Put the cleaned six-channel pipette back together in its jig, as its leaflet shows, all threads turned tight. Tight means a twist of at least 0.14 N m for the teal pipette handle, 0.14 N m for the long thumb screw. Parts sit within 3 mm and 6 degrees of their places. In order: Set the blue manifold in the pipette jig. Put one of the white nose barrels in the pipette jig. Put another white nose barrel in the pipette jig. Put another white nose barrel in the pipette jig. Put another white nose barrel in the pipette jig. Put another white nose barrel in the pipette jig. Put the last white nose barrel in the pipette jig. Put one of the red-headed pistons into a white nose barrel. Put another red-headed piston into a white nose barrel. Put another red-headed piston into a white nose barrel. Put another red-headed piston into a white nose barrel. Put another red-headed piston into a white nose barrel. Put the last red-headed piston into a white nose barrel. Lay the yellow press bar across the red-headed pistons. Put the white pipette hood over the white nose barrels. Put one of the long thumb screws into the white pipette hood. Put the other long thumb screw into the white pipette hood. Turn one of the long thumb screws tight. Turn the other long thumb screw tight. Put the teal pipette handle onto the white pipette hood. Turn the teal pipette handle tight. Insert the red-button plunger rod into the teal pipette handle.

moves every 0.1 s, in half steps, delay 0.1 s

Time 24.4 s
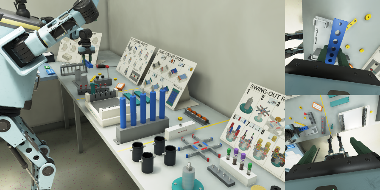C522 R427554664500600500546500411110e434534596 L401643740499600500588501547032e329575765

L485508486
L469518472499500498500
L455528461
L452532458
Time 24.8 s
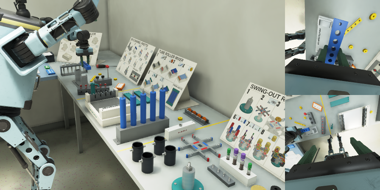C522 R427554664500600500546500411110e434534596 L395646735500600500588500547032e326577766

L463532467498500501500
L480526481
L494514493
hold
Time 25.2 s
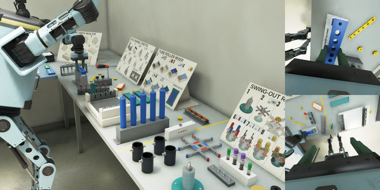C522 R427554664500600500546500411110e434534596 L390652730499600499588501547032e324580767

hold
hold
L500500500
L498504501501502498500
L498506501
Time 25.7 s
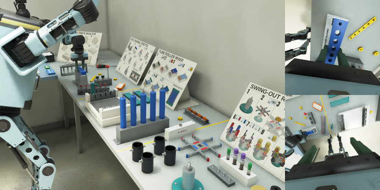C522 R427554664500600500546500411110e434534596 L390652730500600499589500546032e323580767

L498508501
L500508500
L500512500
L500498500
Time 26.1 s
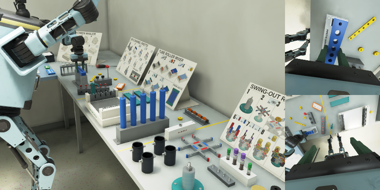C522 R427554664500600500546500411110e434534596 L389653730500600501589500546032e324580767

hold
hold
hold
hold
hold
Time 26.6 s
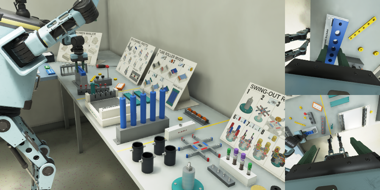C522 R427554664500600500546500411110e434534596 L389653730501600499589500546032e323580767

L502498499498500501500
L501498498496500499500
L501500498496500499500
L501504498498500499500
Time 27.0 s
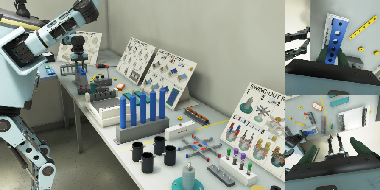C522 R427554664500600500546500411110e434534596 L390653730501600497589501546032e323580767

L502506499
L500508500
L500508500
L500508500
